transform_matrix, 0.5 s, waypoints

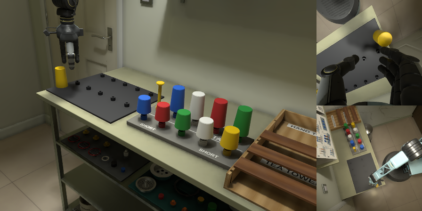R 586 190 149, 2 4 -100, 44 90 4, 58, tips 0 -42 176, 30 39 178, 0 40 178, -30 39 178. Camera -3 -940 540, 65 61 -44, 70 -71 6
matrix: -0.897 0.441 0.023 0.586 0.442 0.896 0.037 0.190 -0.004 0.044 -0.999 0.149; gripper: 0.058; thumb: 0.000 -0.042 0.176; index: 0.030 0.039 0.178; middle: 0.000 0.040 0.178; ring: -0.030 0.039 0.178

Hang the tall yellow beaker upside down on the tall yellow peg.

matrix: -0.909 0.416 0.023 0.570 0.417 0.908 0.047 0.254 -0.002 0.052 -0.999 0.138; thumb: 0.000 -0.041 0.176
